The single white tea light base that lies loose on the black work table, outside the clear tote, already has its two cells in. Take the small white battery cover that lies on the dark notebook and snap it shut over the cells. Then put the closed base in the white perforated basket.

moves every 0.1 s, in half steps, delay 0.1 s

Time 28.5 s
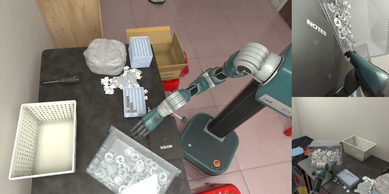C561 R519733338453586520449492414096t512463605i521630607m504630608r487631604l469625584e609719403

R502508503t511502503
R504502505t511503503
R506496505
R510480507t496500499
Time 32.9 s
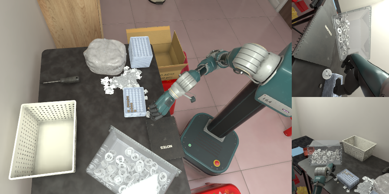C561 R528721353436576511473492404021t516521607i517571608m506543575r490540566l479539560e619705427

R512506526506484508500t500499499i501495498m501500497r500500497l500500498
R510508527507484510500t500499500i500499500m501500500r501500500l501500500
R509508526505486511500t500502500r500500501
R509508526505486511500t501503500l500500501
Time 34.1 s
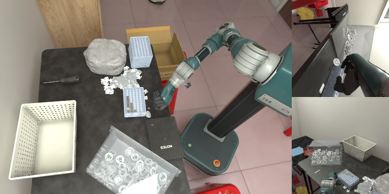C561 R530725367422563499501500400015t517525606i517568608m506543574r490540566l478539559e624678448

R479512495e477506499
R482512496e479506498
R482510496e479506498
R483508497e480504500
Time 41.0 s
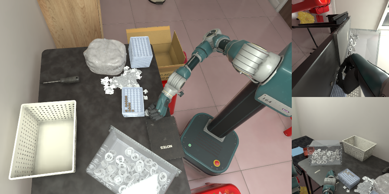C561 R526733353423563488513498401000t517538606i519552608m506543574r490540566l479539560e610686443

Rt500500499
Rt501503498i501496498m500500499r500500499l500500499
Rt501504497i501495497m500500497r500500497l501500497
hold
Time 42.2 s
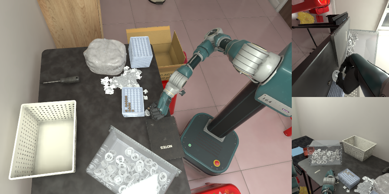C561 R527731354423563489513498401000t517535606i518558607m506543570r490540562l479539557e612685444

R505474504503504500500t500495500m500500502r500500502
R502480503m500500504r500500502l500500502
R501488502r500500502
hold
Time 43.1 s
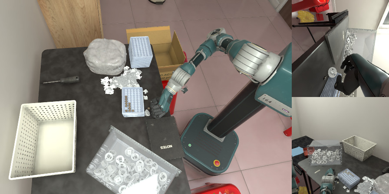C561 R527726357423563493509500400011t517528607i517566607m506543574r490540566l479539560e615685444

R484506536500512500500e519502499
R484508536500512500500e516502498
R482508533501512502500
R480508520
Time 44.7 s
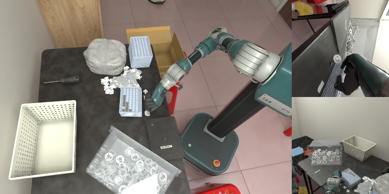C561 R521727366422563499501499400011t517528607i517566607m506543574r490540566l479539560e615684445

R534486458500484500500
R531488460500486500500
R524488468500488500500
R515492479500492500500
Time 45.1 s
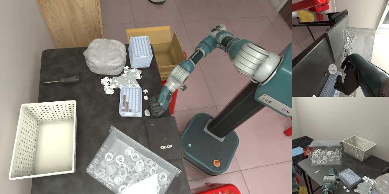C561 R527725358423563491511500401011t517528607i517566607m506543574r490540566l479539560e614682447

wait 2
R500500497
hold
Rt500498501i500503502
Rt500488510i499514506m499504510r499500506l500500501
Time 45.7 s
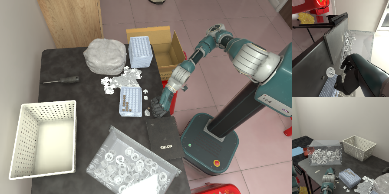C561 R528724356423563489513500401011t517528607i517566607m506543574r490540566l479539560e612681447

Rt500466515i499536509m498527535r498510529l501500515
Rt498447505i502548503m497565539r496544548l497520540
Rt495450493i504543496m499579522r497579537l492562539
Rt497467485i504527491r499581510l489583510
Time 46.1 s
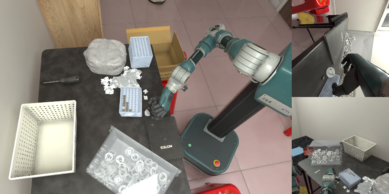C561 R528724356423563489513500401071t517497622i516600617m504567609r489548595l479539577e612681447

Rt500486489i503515493m501526494l492563489
Rm500511495l499528483
Rt501498498r500506496l501509491
R499500496499504498500i500501499l501505494
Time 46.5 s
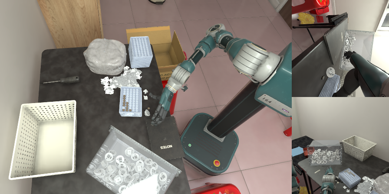C561 R528724356423563489513500401096t515464607i521629608m504626610r487628606l468619590e612681447

R495498489498510494500l500504496
R489494481496516491500
R484492472493522487500e509578444
R482492469491528484500
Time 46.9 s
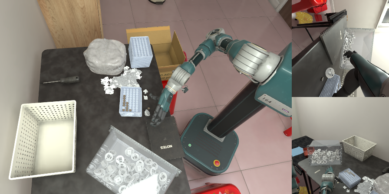C561 R527724355425566493507498400096t515464606i521630607m504630608r487631605l470624584e614687443

R480494465490530483500
R477496465490532483500
R475500466493532483500
R474504464491532481500
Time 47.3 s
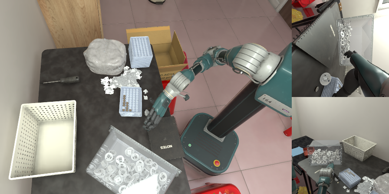C561 R523723349432574503486491401096t515464606i521630607m504630608r487631605l469625583e614704428

R473506466490530483500
R474508467491530484500
R476508470491528484500
R481508474493522487500
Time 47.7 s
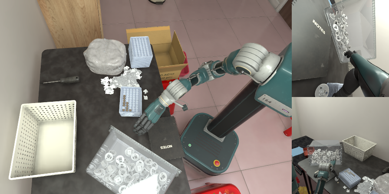C561 R518725342444582512464488408096t515464606i521630607m504630608r487631605l469625583e609715411

R486506481494516492500
R492504489496510495500
hold
hold
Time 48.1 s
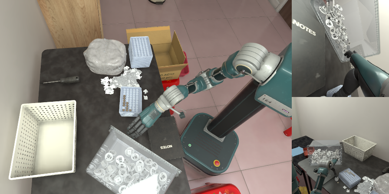C561 R515726338452586515451488413096t515464606i521630607m504630608r487631605l469625583e606719401

hold
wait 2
R501498502
hold
hold
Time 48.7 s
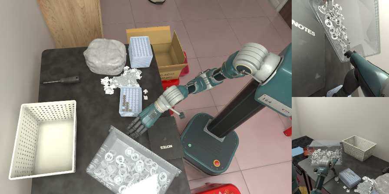C561 R515726338452586515451488414096t515464606i521630607m504630608r487631605l469625583e606719401

hold
R507508503
R512516506
R514520505
R508518501
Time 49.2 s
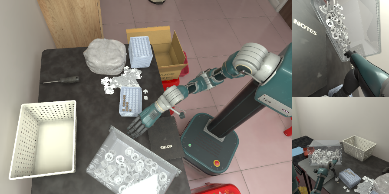C561 R516728339452586515451488414096t515464606i521630607m504630608r487631605l469625583e607719402

R503516500
R497512500
R496506498
R496502498
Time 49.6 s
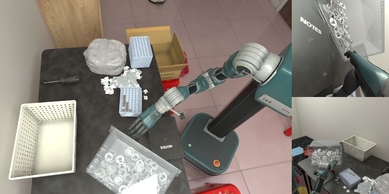C561 R516731339452586515451488414096t515464606i521630607m504630608r487631605l469625583e610719402

R496498498
R496498498
R496498498
R496498498
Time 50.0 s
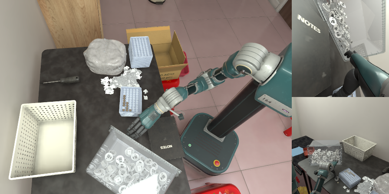C561 R515732339452586515451488414096t515464606i521630607m504630608r487631605l469625583e608719402

R496496498
R497496500
R497496500
R497496500
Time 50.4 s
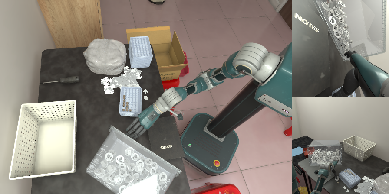C561 R514731339452586515451488414096t515463606i521630607m504630608r487631605l469625583e607719401

R496496498
hold
hold
hold
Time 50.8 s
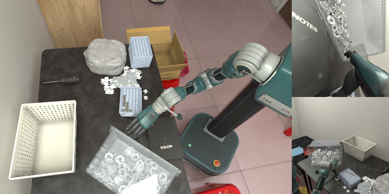C561 R513731339452586515451488414096t515463606i521630607m504630608r487631605l469625583e606719401

R502498499
R499496498
R497496500
R497496500
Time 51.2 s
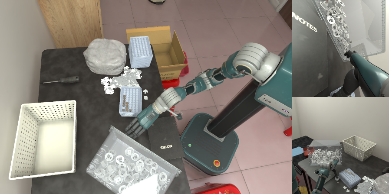C561 R513731338452586515451488414096t515463606i521630607m504630608r487631605l469625583e606719401

hold
hold
hold
hold
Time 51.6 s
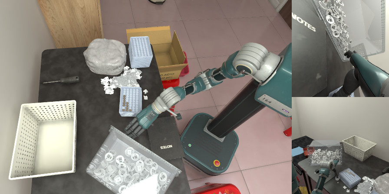C561 R512730338452586515451488414096t515463606i521630607m504630608r487631605l469625583e605719401

R506500501
R510500503
R512502503
R512506503
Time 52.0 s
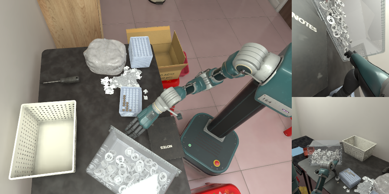C561 R513730339452586515451488414096t515463606i521630607m504630608r487631605l469625583e606719401

R508508501
R503506500
R499504498
R496500498
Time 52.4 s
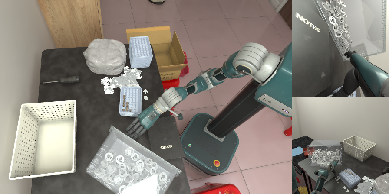C561 R514732339452586515451488414096t515463606i521630607m504630608r487631605l469625583e608719402

hold
R497496500
R496496498
R496494498
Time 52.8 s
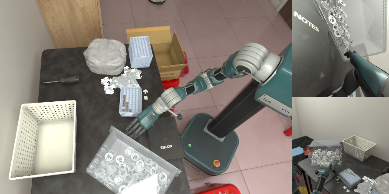C561 R513732339452586515451488414096t515463606i521630607m504630608r487631605l469625583e607719401

R496496498
R497496500
R497496500
R499496498
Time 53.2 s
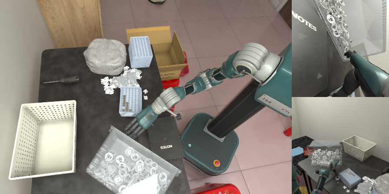C561 R512731339452586515451488414096t515463606i521630607m504630608r487631605l469625583e606719401

R499498498
hold
hold
hold
R509500499503496500500
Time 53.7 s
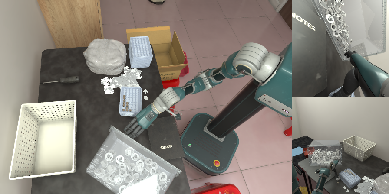C561 R512731338452586515451488414096t515463606i521630607m504630608r487631605l469625583e605719401

R514502499507492503500
R519506499510488503500
R517508500510488503500
R512508499
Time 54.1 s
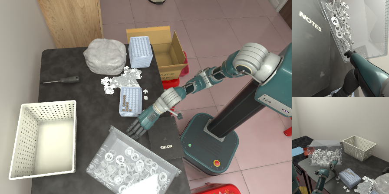C561 R514732338450585516456491410096t515463606i521630607m504630608r487631605l469625583e605718403

R502506499e502502496
R496502498
R493500497
R494500499
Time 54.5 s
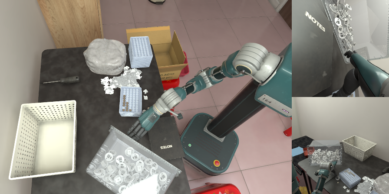C561 R514733338449585516458492409096t515463606i521630607m504630608r487631605l469625583e606718403

R494498499
R496496501
R496496501
R494496499
